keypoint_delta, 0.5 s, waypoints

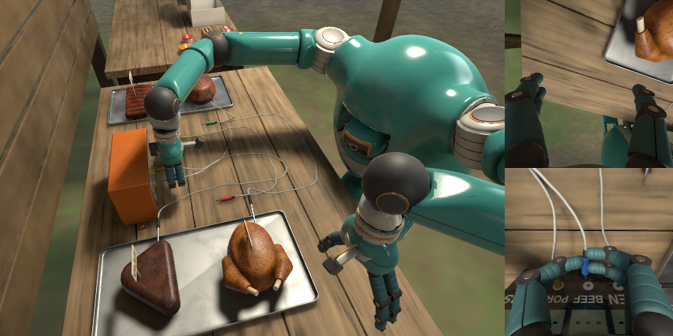R -210 602 581, -5 100 -1, 31 0 -95, 3, tips 0 -15 129, 12 4 131, -12 5 131. L 161 502 252, 0 100 0, -51 0 86, 126, tips 0 75 145, 12 -74 147, -12 -74 147. Base. Camera 641, -1 69 72, 100 1 0

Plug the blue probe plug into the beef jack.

R487501492501499496498499505t500515491i500487492m500487492 L500500500 B500500500
